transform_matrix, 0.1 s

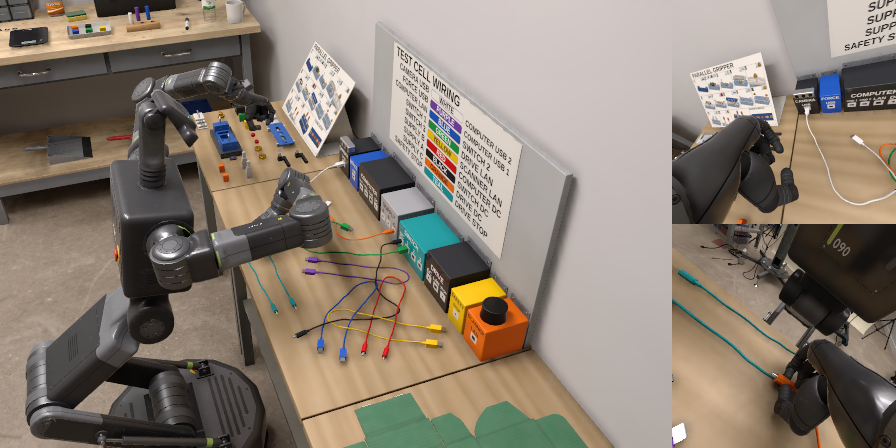R 332 21 3, 1 -10 -99, -99 -13 0, 0, tips 17 38 104, 18 58 107, 6 43 67, -10 40 59, -21 40 54. L 417 323 242, 13 -22 -97, -87 -50 0, 12, tips 17 -28 107, 17 -66 108, 6 -43 74, -10 -40 66, -21 -39 59. Base. Camera -3 -1412 1183, 29 75 -59, 93 -36 0
right matrix: 0.131 -0.991 0.012 0.332 -0.986 -0.132 -0.104 0.021 0.104 0.002 -0.995 0.003; gripper: 0.000; thumb: 0.017 0.038 0.104; index: 0.018 0.058 0.107; middle: 0.006 0.043 0.067; ring: -0.010 0.040 0.059; little: -0.021 0.040 0.054
left matrix: 0.482 -0.867 0.129 0.417 -0.838 -0.499 -0.221 0.323 0.256 -0.002 -0.967 0.242; gripper: 0.012; thumb: 0.017 -0.028 0.107; index: 0.017 -0.066 0.108; middle: 0.006 -0.043 0.074; ring: -0.010 -0.040 0.066; little: -0.021 -0.039 0.059
base: 0.000 0.000 0.000

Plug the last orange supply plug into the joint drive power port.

right matrix: 0.131 -0.991 0.012 0.333 -0.986 -0.132 -0.104 0.021 0.104 0.002 -0.995 0.026; thumb: 0.020 0.055 0.094; index: 0.023 0.040 0.095; middle: 0.006 0.043 0.065; ring: -0.010 0.040 0.058; little: -0.021 0.041 0.053
left matrix: 0.482 -0.867 0.130 0.417 -0.838 -0.499 -0.221 0.323 0.256 -0.002 -0.967 0.242; middle: 0.007 -0.044 0.075; little: -0.021 -0.039 0.060
